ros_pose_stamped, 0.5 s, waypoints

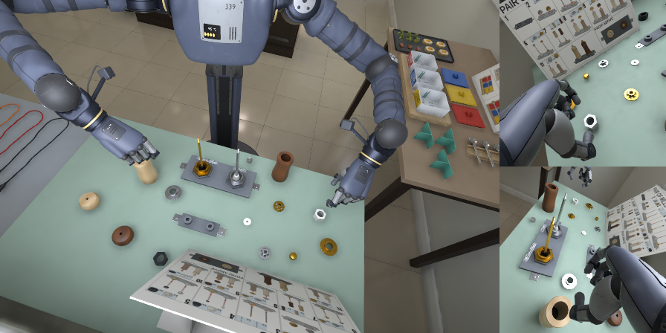R 454 -193 168, -16 9 -98, 46 89 0, 21, tips 17 22 106, 17 72 108, 6 43 74, -10 40 66, -22 39 59. L 529 332 110, -10 -22 -97, -91 41 0, 32, tips 16 -15 111, 15 -80 112, 6 -43 74, -10 -41 66, -21 -39 59. Base. Camera 847 41 711, -55 8 -83, 1 100 9
right_pose: {position: {x: 0.4536, y: -0.1928, z: 0.1685}, orientation: {x: -0.235, y: -0.968, z: -0.023, w: 0.089}}
right_gripper: {position: 0.0207}
right_thumb: {thumb_x: 0.0169, thumb_y: 0.0220, thumb_z: 0.1063}
right_index: {index_x: 0.0168, index_y: 0.0719, index_z: 0.1080}
right_middle: {middle_x: 0.0064, middle_y: 0.0435, middle_z: 0.0743}
right_ring: {ring_x: -0.0097, ring_y: 0.0400, ring_z: 0.0660}
right_little: {little_x: -0.0215, little_y: 0.0388, little_z: 0.0593}
left_pose: {position: {x: 0.5290, y: 0.3322, z: 0.1099}, orientation: {x: 0.541, y: -0.832, z: 0.064, w: 0.101}}
left_gripper: {position: 0.0320}
left_thumb: {thumb_x: 0.0155, thumb_y: -0.0146, thumb_z: 0.1113}
left_index: {index_x: 0.0155, index_y: -0.0799, index_z: 0.1120}
left_middle: {middle_x: 0.0060, middle_y: -0.0434, middle_z: 0.0740}
left_ring: {ring_x: -0.0098, ring_y: -0.0406, ring_z: 0.0658}
left_little: {little_x: -0.0209, little_y: -0.0387, little_z: 0.0594}
base: {forward: 0.0000, left: 0.0000, turn_left: 0.000}

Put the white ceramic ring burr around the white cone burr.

right_pose: {position: {x: 0.4709, y: -0.3020, z: 0.1925}, orientation: {x: -0.341, y: -0.940, z: 0.001, w: 0.000}}
right_thumb: {thumb_x: 0.0168, thumb_y: 0.0221, thumb_z: 0.1063}
right_middle: {middle_x: 0.0064, middle_y: 0.0435, middle_z: 0.0744}
right_little: {little_x: -0.0206, little_y: 0.0388, little_z: 0.0585}
left_pose: {position: {x: 0.5581, y: 0.3408, z: 0.0327}, orientation: {x: 0.669, y: -0.714, z: 0.142, w: 0.151}}
left_gripper: {position: 0.0318}
left_thumb: {thumb_x: 0.0157, thumb_y: -0.0151, thumb_z: 0.1069}
left_index: {index_x: 0.0153, index_y: -0.0785, index_z: 0.1081}
left_middle: {middle_x: 0.0060, middle_y: -0.0434, middle_z: 0.0738}
left_ring: {ring_x: -0.0099, ring_y: -0.0405, ring_z: 0.0655}
left_little: {little_x: -0.0206, little_y: -0.0386, little_z: 0.0594}
base: {forward: 0.0001, left: 0.0000, turn_left: 0.000}
